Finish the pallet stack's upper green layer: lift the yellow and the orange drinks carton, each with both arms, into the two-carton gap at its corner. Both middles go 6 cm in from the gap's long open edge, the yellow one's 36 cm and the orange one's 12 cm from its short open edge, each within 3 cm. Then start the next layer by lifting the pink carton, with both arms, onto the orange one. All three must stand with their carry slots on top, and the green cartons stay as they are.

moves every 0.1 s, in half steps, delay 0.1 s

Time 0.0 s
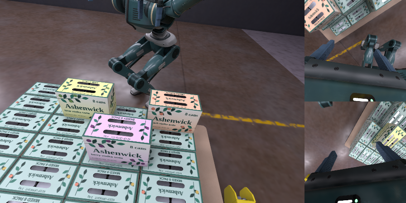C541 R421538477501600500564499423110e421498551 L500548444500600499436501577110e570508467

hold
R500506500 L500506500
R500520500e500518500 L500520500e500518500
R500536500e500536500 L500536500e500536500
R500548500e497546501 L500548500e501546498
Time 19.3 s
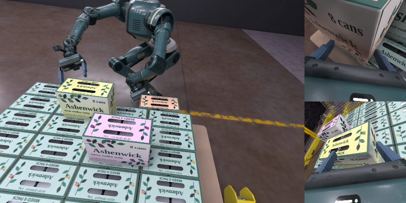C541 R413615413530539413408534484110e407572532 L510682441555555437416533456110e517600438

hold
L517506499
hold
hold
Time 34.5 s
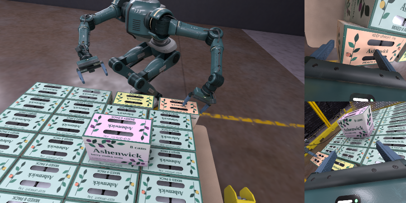C541 R436617423549526417413518454110e398585540 L573656420465594496407466510110e598573489

L487500501
L476500504
L468502506
L458502506
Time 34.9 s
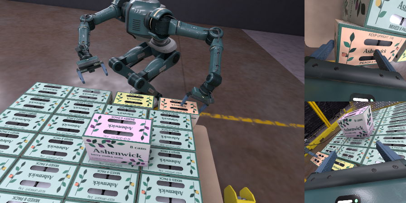C541 R436617423549526417413518454110e398585540 L570656421467594496406467510110e599572489

L443502511
L434502510
L442502508501502506500
L447502509
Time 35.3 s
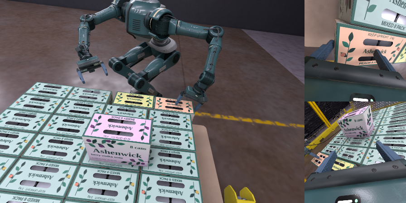C541 R436617423549526417413517454110e398585540 L563656422469595495405470510110e598570488

L440502509
L444502506
L459502505
L469502504
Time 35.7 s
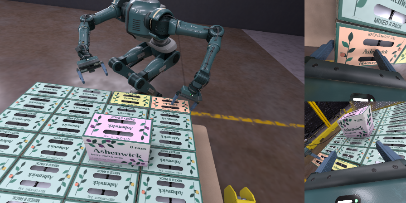C541 R436617423549526417413517454110e398585540 L557656423470595495405471510110e598569486

hold
hold
L476500504
L486498503
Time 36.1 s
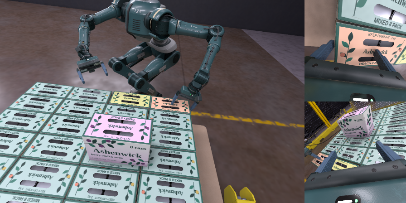C541 R436617423549526417413517454110e398585540 L557656423470595495405471510110e598569486

L497486501502506511500e505516515
L508470495500508507500
L507444485497518498500
L500430478495530490500
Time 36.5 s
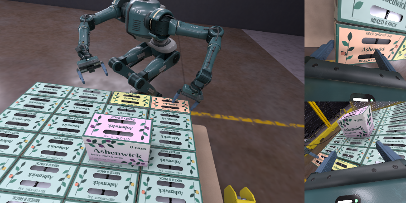C541 R436617423549526417413517454110e398585540 L559650421468595497406469517110e598569488

L478422464491544480500
R500500500 L463420455488556474500
L449422446486566470500
L445424441484570469500
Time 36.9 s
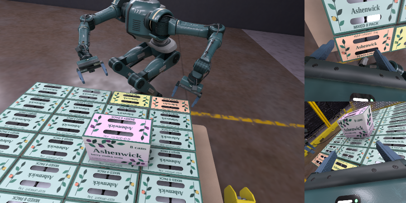C541 R436617423549526417413518454110e398585540 L552633412485599498417489554110e594564478

L441426433483570468500
L442428427484568466500
L439430421484570466500
L439432418484570466500
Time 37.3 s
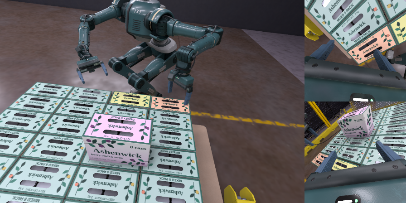C541 R436617423549526417413518454110e398585540 L540617397507599488455514588110e584565460

L436436414484572466500
L435442416484572466500
L434450415483572468500
L434458415483570468500e433512450
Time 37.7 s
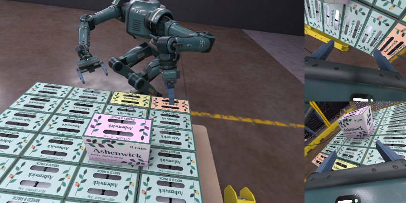C541 R436617423549526417413517454110e398585540 L526604379520593470511529595110e568569446

L432466413481570466500e434506458
L429474414481572466500e439504466
L431482415481572466500e445504472
L428488413481572466500e447502475
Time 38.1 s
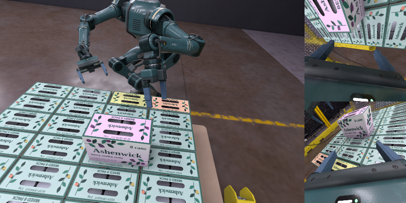C541 R436617423549526417413518454110e398585540 L512599361520583448563529572110e554570438

L426498412481572466500
L424508411481572466500
L425516414483570468500
L428524416483566470500
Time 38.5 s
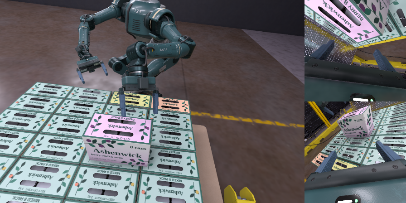C541 R436617423549526417413518454110e398585540 L496600343508573432595515527110e542572434

L440532423485554476500
L453538432488540482500
L469542444493526488500
L482540458494514494500
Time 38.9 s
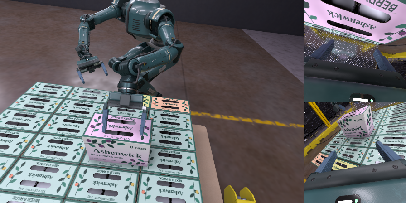C541 R436617423549526417413518454110e398585540 L485607328495568427600501495110e527575432

L492530471497508498500
L496520481
L499510490
L500504496497500501500
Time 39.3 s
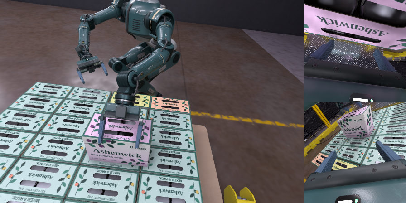C541 R436617423549526417413518454110e398585540 L483612324493567426600500491110e520576432

hold
hold
L500506500
L500512500
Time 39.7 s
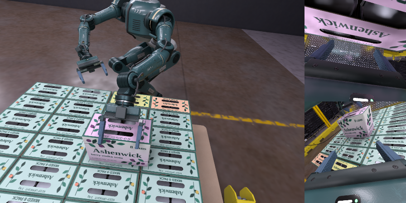C541 R436617423549526417413518454110e398585540 L484613324493566425600500491110e520576432

L500518500
L500522504503500499500
L497526512504500500500
L494530520506500499500
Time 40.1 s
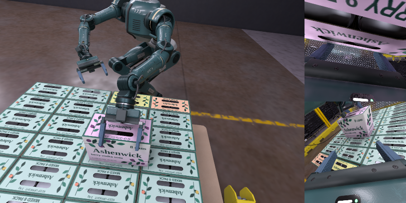C541 R436616423549525417413517454110e398585540 L484615324493566425600501492110e520578432

L490534534508502495500
L484538547
L484538551
L485540550
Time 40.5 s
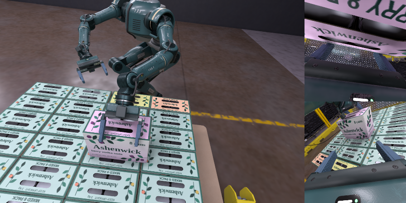C541 R436616423549525417413517454110e398585540 L482615330493566425600501492110e528578432

L487540542
L488540533
L489540524509502497500
hold
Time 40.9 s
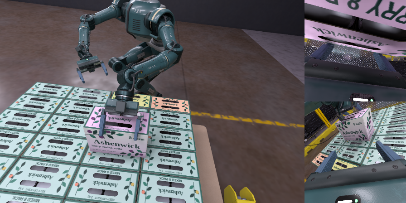C541 R436616423549525417413517454110e398585540 L482615333494566425600501492110e532579432

hold
L488540526
L485538538
L480538554e524498503
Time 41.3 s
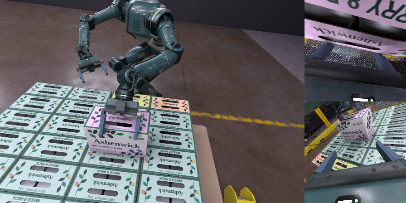C541 R436616423549525417413517454110e398585540 L481615335493566426600501492110e533579433

L478536564
L474536574
L471536581
L472536580
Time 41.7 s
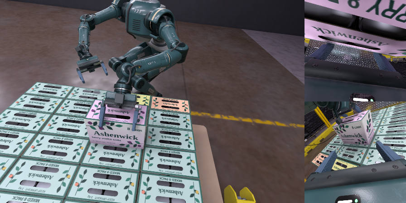C541 R436616423549525417413517454110e398585540 L478615347494566425600501493110e540577434

L477536573
L480536561
L482536546
L488536530
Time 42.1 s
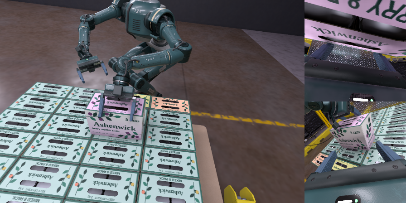C541 R436616423549525417413517454110e398585540 L475615356494566425600501493110e543577434

L490536522
hold
hold
L489536528
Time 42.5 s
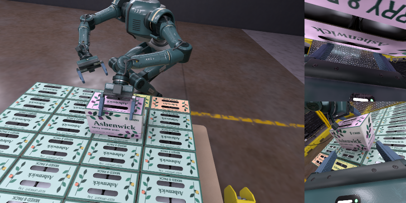C541 R436616423549525417413517454110e398585540 L475615356494566425600501493110e543577434

L486536541
L479536558
L472536573
L474536578
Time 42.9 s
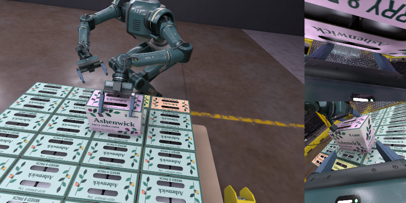C541 R436616423549525417413517454110e398585540 L473615363494566425600501493110e544577435

L471536581
L475536576
L477536569
L483536553
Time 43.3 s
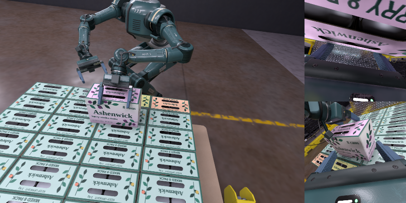C541 R436616423549525417413517454110e398585540 L470615375494566425600501493110e545578435

L486536541
hold
hold
hold
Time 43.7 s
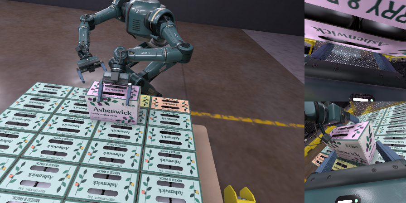C541 R436616423549525417413517454110e398585540 L469615378494566425600501493110e545578435

L493528519
L494520513
L498500506508504498500
L504478498510506499500
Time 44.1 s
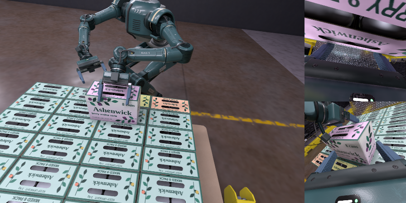C541 R436617423549526417413518454110e398585540 L469615378494568427600501493110e545578435

L518454495517506504500
L533444493526506507500
R501502498 L548456503540508512500
R505502496 L557472515550512515500
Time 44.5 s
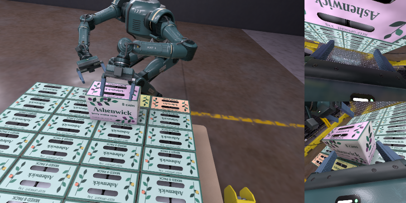C541 R436617423549526417413518454110e398585540 L475606378487580442599508488110e551573437

R512504489 L559490531556512517500
R518506483 L554506542559512519500
R523508479497498501500 L540522545553512517500
R528506475 L527536543545510515500
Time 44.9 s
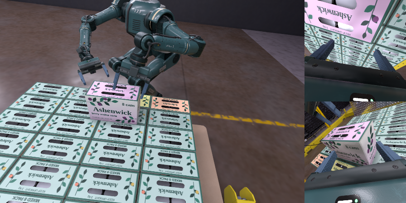C541 R440617420550525417413517453110e402586537 L486606385471593479595527486110e560571441

R526506478498498499500 L512544534532506509500
R522504484 L503544521518504505500
R516504489 L497536512509502501500
R512502496 L496526507504500500500
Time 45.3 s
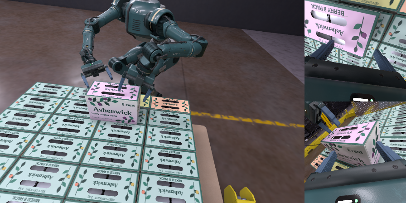C541 R445618416551524417414517452110e408588534 L488614391466594495593533487110e562572442

hold
hold
R500500500
L500502500
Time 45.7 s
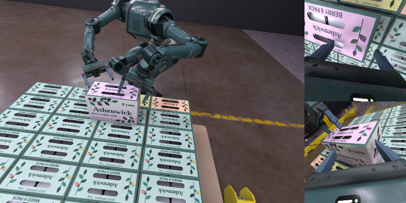C541 R445618416550524417414517452110e408588534 L487616391466594496593534488110e562572442

hold
R504500500 L494500501
R508500498 L487498501
R517502496 L479498503
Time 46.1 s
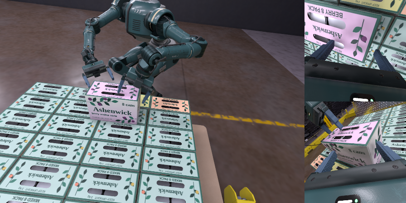C541 R446618416551524417414517452110e408588533 L486616391466594496593534488110e561572441

R523502494 L473500504
R529502492 L471500508
R541500491 L474500507e487496491
R548500493 L467498510
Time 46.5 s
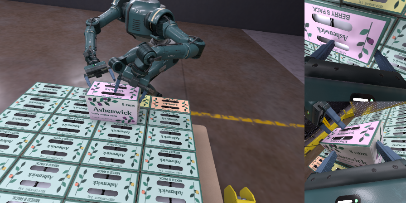C541 R448619414546525415411516456110e410587532 L483616391468595495594531489110e558572440

R552498493 L465496511
R553498496
R552498497499482494500
L465494513501506513500
